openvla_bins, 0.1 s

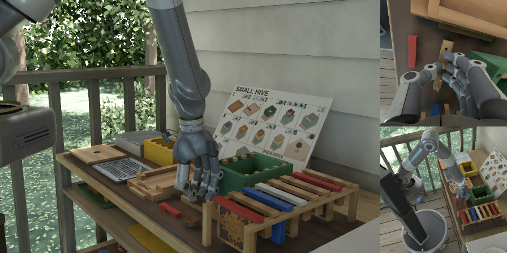R 20 170 1002, 8 95 31, 68 -28 67, 6, tips 0 -16 176, 30 8 178, 0 13 178, -30 6 178. Base. Camera 445, 0 -97 -23

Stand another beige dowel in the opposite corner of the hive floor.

128 128 128 128 128 128 0 128 131 127 128 127 128 128 126 128 128 127 128 128 128 128
